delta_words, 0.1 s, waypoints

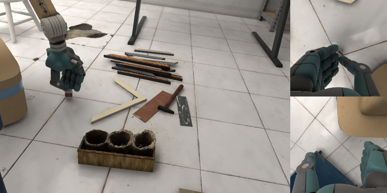R -729 356 403, 0 100 0, 80 0 60, 156, tips 0 -96 181, 43 93 184, 14 93 184, -14 93 184, -43 93 184. L -280 561 906, 8 99 13, -52 15 -84, 0, tips 0 14 180, 43 -11 184, 14 -11 184, -14 -11 184, -43 -11 184. Camera 640, 6 54 84, 99 -10 0

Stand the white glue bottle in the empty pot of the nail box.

R right 0 tipaway 0 L right 9 up 31 near 14 cw 6t500495498i500503499m500503499r500503499l500503499
